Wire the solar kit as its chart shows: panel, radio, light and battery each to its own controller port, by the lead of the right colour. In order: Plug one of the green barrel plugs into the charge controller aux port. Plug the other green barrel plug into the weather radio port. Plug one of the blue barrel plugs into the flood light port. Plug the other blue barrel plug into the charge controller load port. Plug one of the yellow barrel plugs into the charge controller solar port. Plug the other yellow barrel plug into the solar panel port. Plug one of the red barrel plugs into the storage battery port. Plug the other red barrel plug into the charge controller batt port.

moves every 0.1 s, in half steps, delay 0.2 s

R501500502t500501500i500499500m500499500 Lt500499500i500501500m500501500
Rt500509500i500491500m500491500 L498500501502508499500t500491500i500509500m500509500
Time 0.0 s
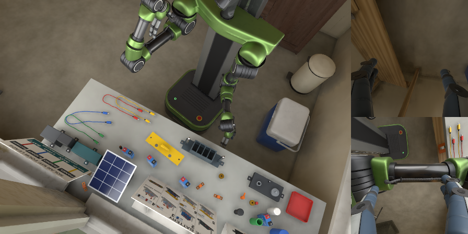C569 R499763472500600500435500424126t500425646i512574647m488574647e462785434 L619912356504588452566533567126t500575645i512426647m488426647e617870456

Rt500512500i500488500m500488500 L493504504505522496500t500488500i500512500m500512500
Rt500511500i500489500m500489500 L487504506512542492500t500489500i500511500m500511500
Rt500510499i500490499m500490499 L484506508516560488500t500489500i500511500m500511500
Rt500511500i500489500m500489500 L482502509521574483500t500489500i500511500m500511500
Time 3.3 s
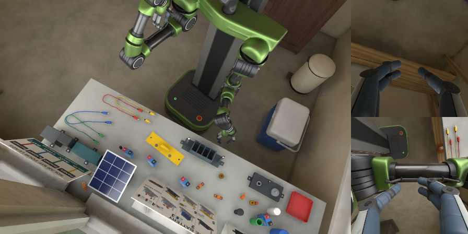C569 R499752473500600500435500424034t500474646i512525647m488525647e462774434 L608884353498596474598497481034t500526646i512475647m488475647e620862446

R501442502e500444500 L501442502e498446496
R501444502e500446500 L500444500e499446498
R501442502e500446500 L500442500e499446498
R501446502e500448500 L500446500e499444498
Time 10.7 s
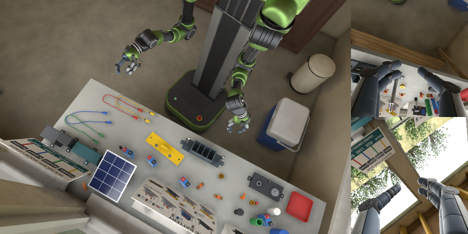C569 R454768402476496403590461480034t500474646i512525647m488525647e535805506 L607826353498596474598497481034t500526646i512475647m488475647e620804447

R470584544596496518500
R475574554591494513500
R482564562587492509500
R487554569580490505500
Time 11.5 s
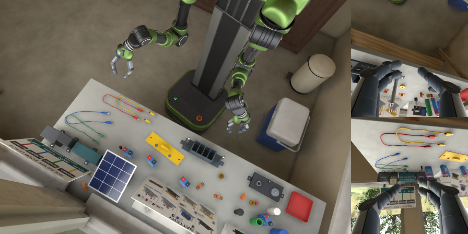C569 R447793419480577439596502471034t500474646i512525647m488525647e523805494 L607826353498596474598497481034t500526646i512475647m488475647e620804447

R510512562552490492500
R509508556545490491500
R511504550538490490500
R510500544531492491500
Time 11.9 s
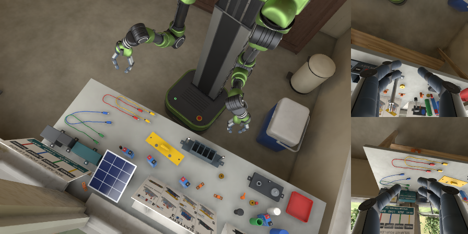C569 R448796430486592464597506478034t500474646i512525647m488525647e518805490 L608826353498596474598497481034t500526646i512475647m488475647e620804447

R511498537527492491500
R510498530521494492500
R509498522517494494500
R506498517512496497500
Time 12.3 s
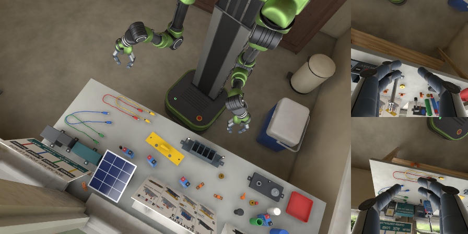C569 R450796436492597479599505483034t500474646i512525647m488525647e515804487 L608826353498596474598497481034t500526646i512475647m488475647e620804447

hold
hold
R502498504502500499500
hold
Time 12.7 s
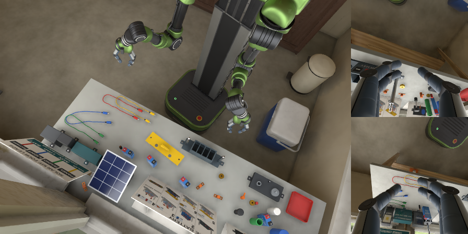C569 R450796438494598484599504485034t500474646i512525647m488525647e515804486 L608826353498596474598497481034t500526646i512475647m488475647e620804447

hold
hold
R514510480494490501500
R527522455489478501500
R546538422482464500500
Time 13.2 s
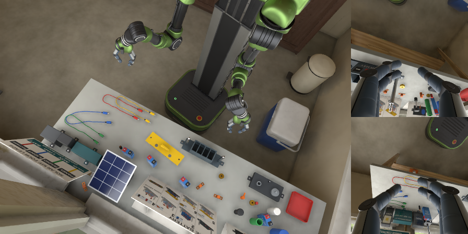C569 R450796438494599484599503486034t500474646i512525647m488525647e515804486 L608826353498596474598497481034t500526646i512475647m488475647e620804447

R562550399477452498500
R571558381471444494500
R576562374468440493500
R576564369468440489500
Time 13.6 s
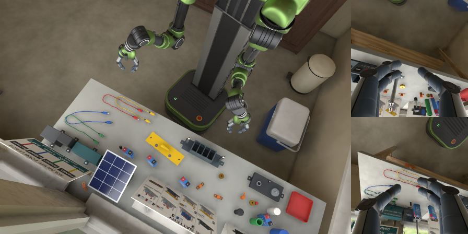C569 R458802426499597474600503506034t500474646i512525647m488525647e521805490 L608826353498596474598497481034t500526646i512475647m488475647e620804447

R578564368469440486500
R574562370471440485500
R572560374472442485500
R565554388474448484500
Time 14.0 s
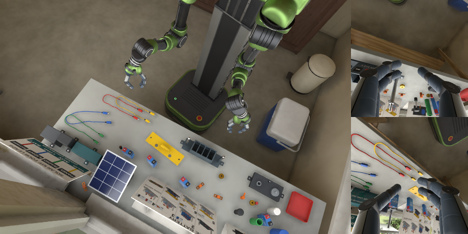C569 R469812407513592463594501535034t500474646i512525647m488525647e523805492 L608826353498596474598497481034t500526646i512475647m488475647e620804447

R555546404478456486500
R544536425483468488500
R533524444489480492500
R519514466
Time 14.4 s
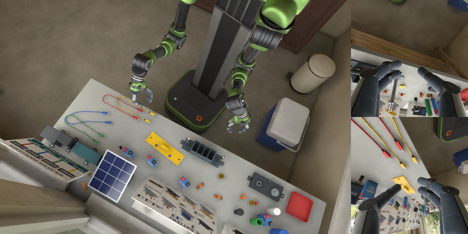C569 R481822386535584458578499563034t500474646i512525647m488525647e520805487 L608826353498597474598497481034t500526646i512475647m488475647e620804447

R510506484
R503502496498498501500
hold
hold
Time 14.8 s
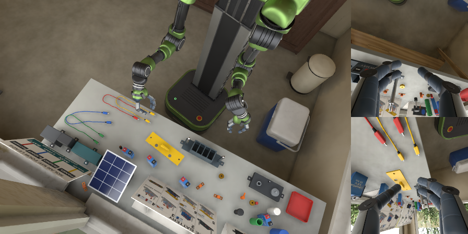C569 R484824380540581458573499568034t500474646i512525647m488525647e519804485 L608826353498597474598497481034t500526646i512475647m488475647e620804447

hold
R501494502 L501494502
R501480502e499482498 L501482502e499482498
R501462502e499464498 L501462502e499464498
R501444502e499448498 L501446502e499450498
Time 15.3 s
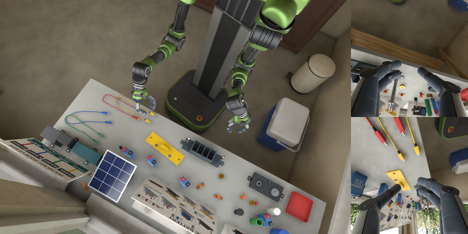C569 R484824380540581458573500568034t500474646i512525647m488525647e519804485 L608826353498597474598497481034t500526646i512475647m488475647e620804447

R501436502e498444496 L501436502e498446496
R501436502e498444496 L501436502e498446496
R501446502e499444498 L501446502e500446500
R501466502e501456502 L501466502e502454504
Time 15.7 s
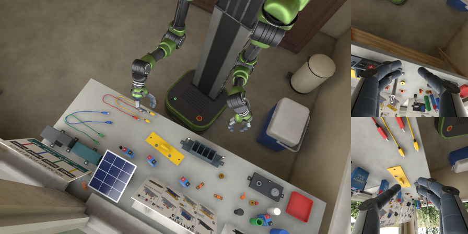C569 R484815380540581457573500568034t500474646i512525647m488525647e519795485 L608817353498596474598497481034t500526646i512475647m488475647e620795446

hold
hold
hold
hold
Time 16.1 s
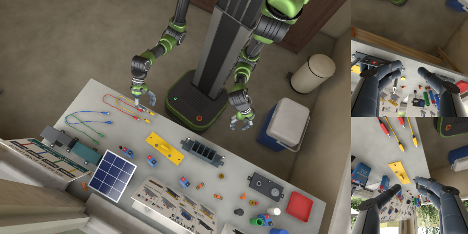C569 R484810380540581458573500568034t500474646i512525647m488525647e520790485 L608812353498597474598497481034t500526646i512475647m488475647e620789447

B501499501
B505494506
B512486513
B521476522
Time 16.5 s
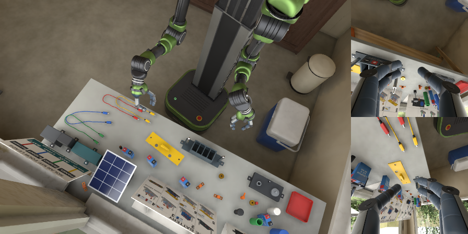C569 R484810379540582458573500569034t500474646i512525647m488525647e518790485 L608812353498597474598497481034t500526646i512475647m488475647e619789447

B528468529
B534462536
B539457541
B543453545
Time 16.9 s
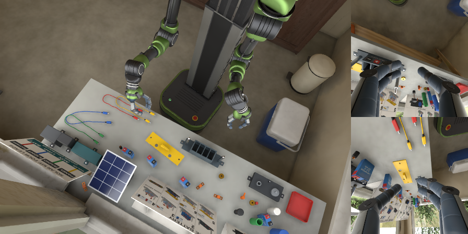C569 R476810371543581461567500574034t500474646i512525647m488525647e501790479 L601812356500596474599497489034t500526646i512475647m488475647e605789449

B545452547
B545452547
B543453545
B540456542
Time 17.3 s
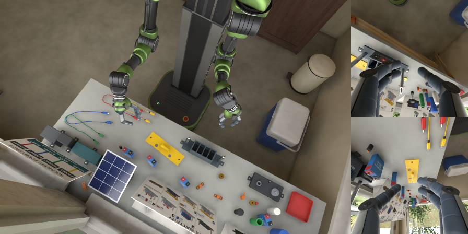C569 R463810355548581468556500583034t500474646i512525647m488525647e474790465 L590812357504596474600497503034t500526646i512475647m488475647e581789451

B535461537
B529467531
R505496502500500500500 L505500502 B522475524
B515483516
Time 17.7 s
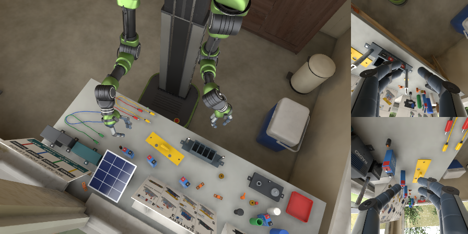C569 R455810341552581473546500589034t500474646i512525647m488525647e454790452 L580812357507596475599496514034t500526646i512475647m488475647e561789450

B507492508
hold
hold
R504498503
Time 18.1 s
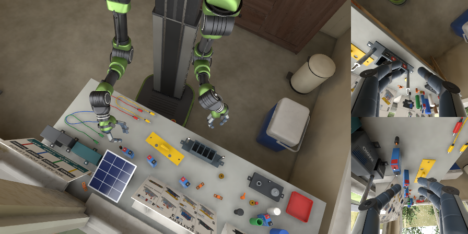C569 R453810337553581475543500590034t500474646i512525647m488525647e448790448 L578812357508596475598496517034t500526646i512475647m488475647e556789449

hold
hold
hold
hold
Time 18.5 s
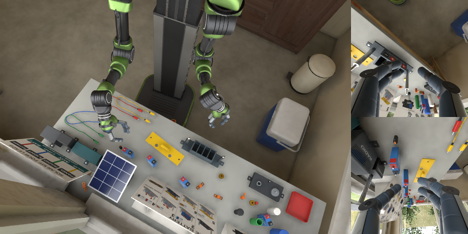C569 R454810337553581475543500590034t500474646i512525647m488525647e448790448 L578812357508597475598497517034t500526646i512475647m488475647e556789449

hold
R475498508t500498500i500502500m500502500
R449506505t500496500i500505500m500505500
R441530484t500496500i500504500m500504500
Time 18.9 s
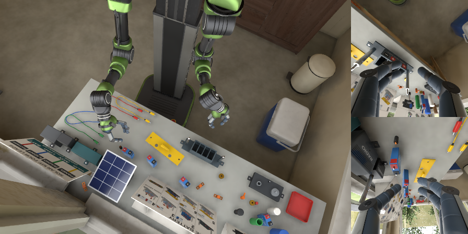C569 R453810337553581475543500590035t500474646i512525647m488525647e448790448 L578812357508596475598497517034t500526646i512475647m488475647e556789449

R455556458
R489572441
R517574440
R532564456499500503500
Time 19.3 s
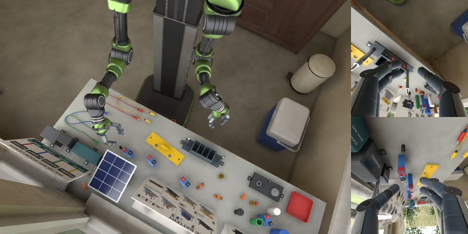C569 R445817332553581475543499590042t500470646i512529647m488529647e446789444 L578812357508596475598497517034t500526646i512475647m488475647e556789449

R533552473
R522532487
hold
hold
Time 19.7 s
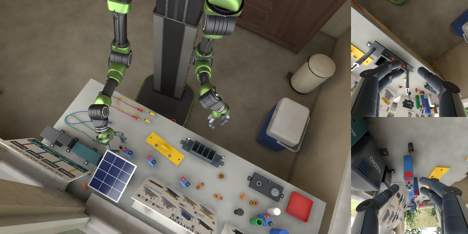C569 R450827326552582475543500590042t500470646i512529647m488529647e447788440 L578812357508597475598497517034t500526646i512475647m488475647e556789449

hold
hold
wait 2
R507508496
R513520491499500498500
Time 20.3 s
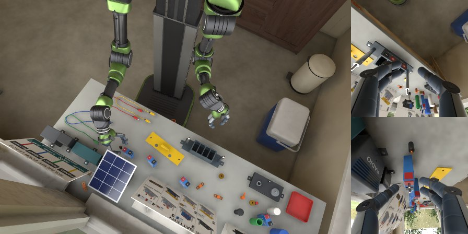C569 R451827326552582475543500590042t500470646i512529647m488529647e447788440 L578812357508597475598497517034t500526646i512475647m488475647e556789449

R522532487
R525538488
R526538489
R524536490
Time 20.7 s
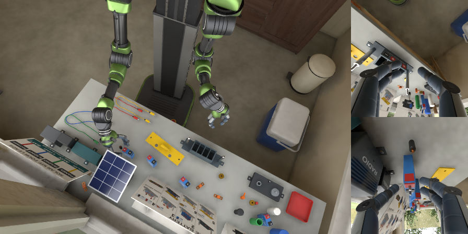C569 R453832324553581475543500590042t500470646i512529647m488529647e447787439 L578812357508596475598497517034t500526646i512475647m488475647e556789449

R521528492
R517522494
hold
hold
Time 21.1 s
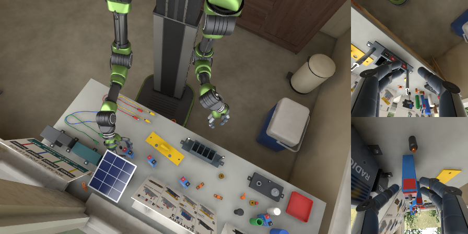C569 R457837322553581475543500590042t500470646i512529647m488529647e448787437 L578812357508596475598497517034t500526646i512475647m488475647e556789449

hold
Rt500504500i500495500m500495500
Rt500505500
Rt500505500i500495500m500495500
Rt500505500i500495500m500495500
